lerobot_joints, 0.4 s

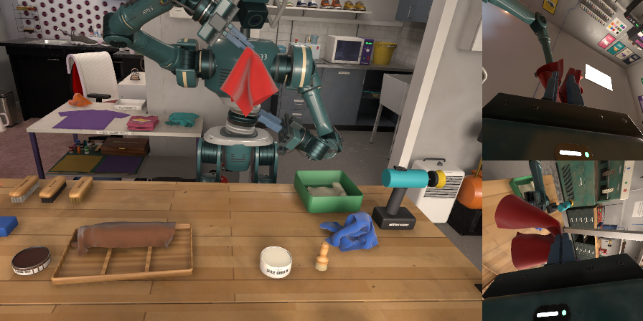R joints 118 35 -87 83 143 -66 52, 470 -10 507, 1 81 -58, 0 58 81, 2. L joints 18 25 -23 104 143 -52 -70, 431 46 315, 8 -87 49, 97 -5 -25, 17. Torso joints 496. Base. Camera 1352 -60 604, -90 5 -43, 3 100 6
{"right_j1.pos": 117.6, "right_j2.pos": 34.6, "right_j3.pos": -86.9, "right_j4.pos": 82.9, "right_j5.pos": 143.2, "right_j6.pos": -66.3, "right_j7.pos": 52.1, "right_grip.pos": 2, "left_j1.pos": 18.3, "left_j2.pos": 25.1, "left_j3.pos": -22.7, "left_j4.pos": 104.3, "left_j5.pos": 143.5, "left_j6.pos": -52.0, "left_j7.pos": -69.9, "left_grip.pos": 16, "t1.pos": 496.3, "forward.pos": 0.0, "left.pos": 0.0, "turn_left.pos": 0.0}

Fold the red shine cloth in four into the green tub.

{"right_j1.pos": 117.6, "right_j2.pos": 34.6, "right_j3.pos": -86.9, "right_j4.pos": 82.9, "right_j5.pos": 143.3, "right_j6.pos": -66.3, "right_j7.pos": 52.2, "right_grip.pos": 0, "left_j1.pos": 18.0, "left_j2.pos": 22.3, "left_j3.pos": -24.0, "left_j4.pos": 106.8, "left_j5.pos": 141.8, "left_j6.pos": -47.4, "left_j7.pos": -66.3, "left_grip.pos": 16, "t1.pos": 496.0, "forward.pos": 0.0, "left.pos": -0.2, "turn_left.pos": 0.0}
